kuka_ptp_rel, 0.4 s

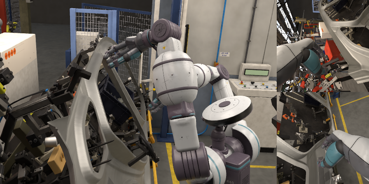R joints 141 31 -79 124 -75 89 1, 432 90 1532, 34 73 -60, 43 -68 -59, 54, tips 22 20 153, 30 94 154, 6 95 154. L joints 45 133 26 84 115 -87 -46, 251 559 1912, 48 68 -56, -84 54 -6, 50, tips 22 -23 153, 30 -93 154, 6 -93 155. Torso joints 555. Camera -609 1303 2211, 65 -68 -35, -71 -70 5

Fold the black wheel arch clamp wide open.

R: PTP_REL {A1 -2.11, A2 -5.72, A3 -7.99, A4 4.66, A5 -2.25, A6 -2.48, A7 22.18}
R: GRIP(56.1)
R: SET_thumb({thumb_x -0.5, thumb_y 2.1, thumb_z -0.6})
R: SET_index({index_x 0.0, index_y 0.9, index_z -0.1})
L: PTP_REL {A1 -0.01, A2 -0.04, A3 0.20, A4 -0.03, A5 -0.08, A6 -0.12, A7 0.04}
L: GRIP(49.8)
